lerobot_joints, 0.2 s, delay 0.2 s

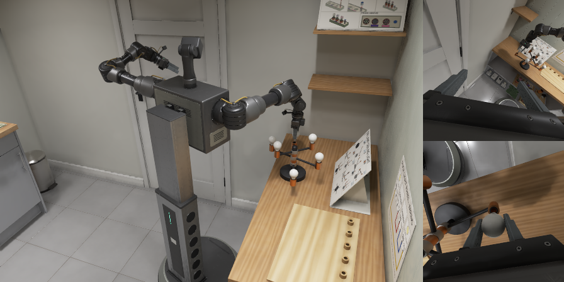R joints 93 8 -134 49 -57 30 -151, 672 -227 166, 0 0 -100, 94 34 0, 43. L joints 68 110 -47 112 -50 43 -92, 389 508 519, 59 -59 -56, -64 -76 13, 110. Torso joints 872. Base. Camera -938 -1142 1186, 60 62 -50, 70 -72 -5
{"right_j1.pos": 93.3, "right_j2.pos": 7.7, "right_j3.pos": -133.8, "right_j4.pos": 49.0, "right_j5.pos": -56.5, "right_j6.pos": 29.7, "right_j7.pos": -150.9, "right_grip.pos": 39, "left_j1.pos": 67.7, "left_j2.pos": 109.8, "left_j3.pos": -46.7, "left_j4.pos": 112.5, "left_j5.pos": -50.2, "left_j6.pos": 43.1, "left_j7.pos": -92.1, "left_grip.pos": 100, "t1.pos": 872.5, "forward.pos": 0.0, "left.pos": 0.0, "turn_left.pos": 0.0}

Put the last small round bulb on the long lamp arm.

{"right_j1.pos": 93.0, "right_j2.pos": 7.2, "right_j3.pos": -135.9, "right_j4.pos": 49.3, "right_j5.pos": -53.8, "right_j6.pos": 30.4, "right_j7.pos": -156.5, "right_grip.pos": 34, "left_j1.pos": 67.7, "left_j2.pos": 109.8, "left_j3.pos": -46.8, "left_j4.pos": 112.4, "left_j5.pos": -50.2, "left_j6.pos": 43.1, "left_j7.pos": -92.2, "left_grip.pos": 100, "t1.pos": 872.4, "forward.pos": 0.0, "left.pos": 0.0, "turn_left.pos": 0.0}
